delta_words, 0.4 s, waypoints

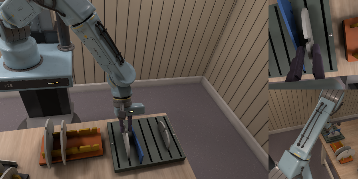R 20 564 420, 12 87 -49, -97 0 -24, 18. Camera 641, 7 66 75, 99 -10 0

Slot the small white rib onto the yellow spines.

R right 3 down 3 cw 1 close 18
